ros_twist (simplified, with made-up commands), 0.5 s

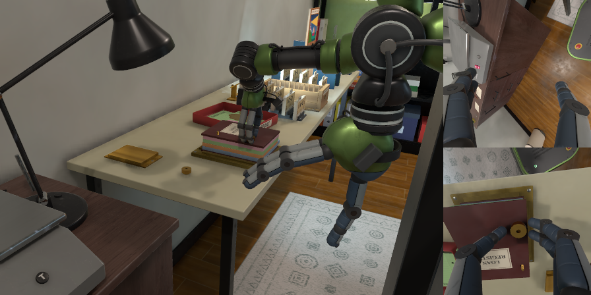R 288 -368 891, 0 0 -100, 37 93 0, 35, tips 0 -26 145, 12 26 147, -12 26 147. L 232 219 1014, 59 -1 -81, -81 0 -59, 126, tips 0 75 145, 12 -74 147, -12 -74 147. Base. Camera 306 674 1286, 6 -92 -39, -100 -8 3

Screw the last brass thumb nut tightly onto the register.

right_twist: {linear: {x: 0.005, y: 0.003, z: 0.038}, angular: {x: 0.00, y: 0.00, z: 0.00}}
right_gripper: {position: 0.036}
right_thumb: {thumb_x: 0.000, thumb_y: 0.000, thumb_z: 0.000}
right_index: {index_x: 0.000, index_y: 0.000, index_z: 0.000}
right_middle: {middle_x: 0.000, middle_y: 0.000, middle_z: 0.000}
left_twist: {linear: {x: 0.000, y: 0.000, z: 0.000}, angular: {x: 0.00, y: 0.00, z: 0.00}}
left_gripper: {position: 0.126}
left_thumb: {thumb_x: 0.000, thumb_y: 0.000, thumb_z: 0.000}
left_index: {index_x: 0.000, index_y: 0.000, index_z: 0.000}
left_middle: {middle_x: 0.000, middle_y: 0.000, middle_z: 0.000}
cmd_vel: {linear: {x: 0.000, y: 0.000}, angular: {z: 0.000}}
